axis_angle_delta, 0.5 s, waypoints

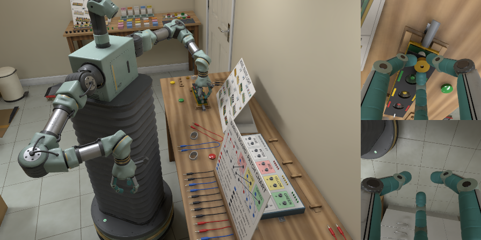R 303 -383 107, -2 -2 -100, 29 -96 1, 35, tips 0 -25 147, 22 13 147, -22 13 147. L 352 446 71, 0 0 -100, -11 -99 0, 21, tips 0 18 146, 13 -8 147, -19 -11 147. Base. Camera 838 -1031 1016, -33 74 -58, 93 37 -4

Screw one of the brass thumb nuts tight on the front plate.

right position: 0.0 0.0 0.0; gripper: 3.6; index: 0.0 0.0 0.0; middle: 0.0 0.0 0.0
left position: -0.1 -0.2 0.0; rotation: -0.01 -0.01 -1.00 34.5; gripper: 0.4; thumb: 0.0 -1.4 -0.6; index: -1.4 1.1 -0.9; middle: 2.0 0.8 -1.0
base: 0.0 0.0 -0.1
